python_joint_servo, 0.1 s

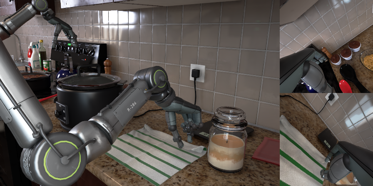R joints 13 21 103 5 -77 2, 635 -413 50, 4 -26 -96, 100 0 4, 16, tips 18 32 148, 18 80 149, 8 51 88, -12 48 78, -26 47 71. L joints 34 52 98 48 -91 16, 689 496 307, 0 0 -100, -100 0 0, 114, tips 18 13 147, 25 -124 148, 5 -124 149, -15 -125 145, -33 -123 122. Torso joints 928. Camera 37 -846 403, 66 71 -26, 73 -68 0
right.servo_j([0.225, 0.361, 1.806, 0.080, -1.340, 0.042])
right.gripper.move(0.016)
right.move_thumb(0.018, 0.032, 0.148)
right.move_index(0.018, 0.080, 0.149)
right.move_middle(0.008, 0.051, 0.088)
right.move_ring(-0.012, 0.048, 0.078)
right.move_little(-0.026, 0.047, 0.071)
left.servo_j([0.588, 0.901, 1.715, 0.837, -1.588, 0.272])
left.gripper.move(0.114)
left.move_thumb(0.018, 0.013, 0.147)
left.move_index(0.025, -0.124, 0.148)
left.move_middle(0.005, -0.124, 0.149)
left.move_ring(-0.015, -0.125, 0.145)
left.move_little(-0.033, -0.123, 0.122)
torso.move(0.928)

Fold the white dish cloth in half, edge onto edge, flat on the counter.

right.servo_j([0.224, 0.363, 1.805, 0.084, -1.339, 0.042])
right.move_middle(0.008, 0.051, 0.089)
right.move_little(-0.025, 0.047, 0.070)
left.servo_j([0.588, 0.902, 1.716, 0.837, -1.589, 0.273])
